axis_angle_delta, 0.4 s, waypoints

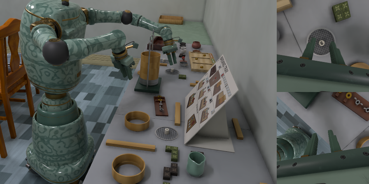R 482 -194 150, 22 31 -92, 82 -58 -1, 28. L 704 309 66, 33 -20 -92, -54 -84 0, 36. Base. Camera 674 -1311 618, -11 89 -44, 99 14 4

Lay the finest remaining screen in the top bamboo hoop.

right position: 0.0 0.0 0.0
left position: 0.1 -0.1 -4.3
base: 0.0 0.0 0.0
